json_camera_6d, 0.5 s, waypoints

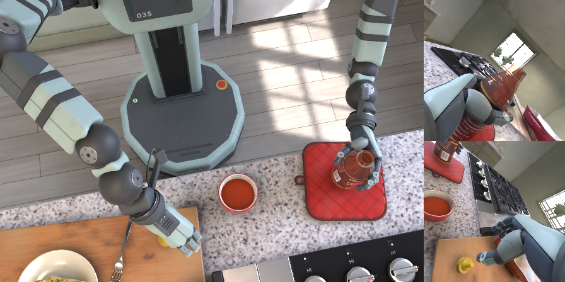R -60 173 848, 1 32 95, 78 59 -21, 52, tips 12 7 105, 17 71 105, 3 72 105, -11 72 103. L 294 67 925, -70 64 -32, -71 -68 20, 61, tips 13 -5 104, 18 -81 105, 3 -76 105, -10 -77 102. Camera 1923, -2 -33 -95
{"right": {"position": [-0.060, 0.173, 0.848], "rotation": [0.629, -0.740, 0.239, 0.777, 0.593, -0.211], "gripper": 0.052, "thumb": [0.012, 0.007, 0.105], "index": [0.017, 0.071, 0.105], "middle": [0.003, 0.072, 0.105], "ring": [-0.011, 0.072, 0.103]}, "left": {"position": [0.294, 0.067, 0.925], "rotation": [0.088, -0.364, -0.927, -0.709, -0.677, 0.199], "gripper": 0.061, "thumb": [0.013, -0.005, 0.104], "index": [0.018, -0.081, 0.105], "middle": [0.003, -0.076, 0.105], "ring": [-0.010, -0.077, 0.102]}}

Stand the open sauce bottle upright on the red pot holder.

{"right": {"position": [-0.060, 0.173, 0.848], "rotation": [0.629, -0.740, 0.239, 0.777, 0.593, -0.211], "gripper": 0.053, "thumb": [0.012, 0.006, 0.104], "index": [0.017, 0.071, 0.105], "middle": [0.003, 0.071, 0.105], "ring": [-0.011, 0.073, 0.103]}, "left": {"position": [0.334, 0.028, 0.930], "rotation": [0.087, -0.363, -0.928, -0.709, -0.677, 0.198], "gripper": 0.081, "thumb": [0.013, 0.010, 0.104], "index": [0.018, -0.089, 0.104], "middle": [0.003, -0.088, 0.105], "ring": [-0.010, -0.090, 0.102]}}
